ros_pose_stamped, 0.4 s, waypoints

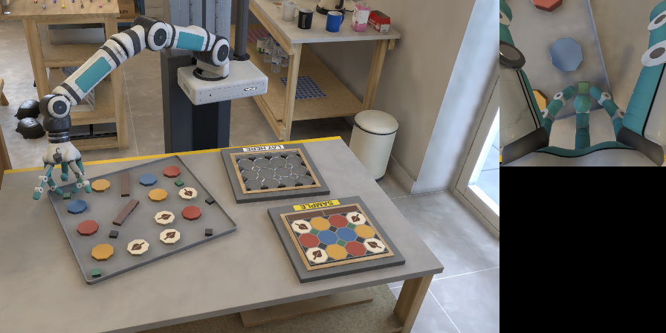R 503 -642 34, 40 -7 -92, -83 -45 -33, 90, tips 0 -119 127, 111 -36 130, 12 17 147, 12 -17 93, -20 -7 147. Base. Camera 1755 -686 969, -72 38 -58, 43 90 6
pose: {position: {x: 0.5029, y: -0.6421, z: 0.0338}, orientation: {x: -0.830, y: 0.519, z: -0.190, w: 0.078}}
gripper: {position: 0.0904}
thumb: {thumb_x: 0.0000, thumb_y: -0.1187, thumb_z: 0.1271}
index: {index_x: 0.1113, index_y: -0.0358, index_z: 0.1295}
middle: {middle_x: 0.0119, middle_y: 0.0165, middle_z: 0.1468}
ring: {ring_x: 0.0120, ring_y: -0.0167, ring_z: 0.0933}
little: {little_x: -0.0199, little_y: -0.0065, little_z: 0.1465}
base: {forward: 0.0000, left: 0.0000, turn_left: 0.000}

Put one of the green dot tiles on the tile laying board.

pose: {position: {x: 0.5025, y: -0.6424, z: 0.0293}, orientation: {x: -0.830, y: 0.519, z: -0.190, w: 0.078}}
gripper: {position: 0.0903}
thumb: {thumb_x: 0.0000, thumb_y: -0.1184, thumb_z: 0.1273}
index: {index_x: 0.1116, index_y: -0.0359, index_z: 0.1292}
middle: {middle_x: 0.0116, middle_y: 0.0165, middle_z: 0.1464}
ring: {ring_x: 0.0118, ring_y: -0.0167, ring_z: 0.0933}
little: {little_x: -0.0196, little_y: -0.0063, little_z: 0.1464}
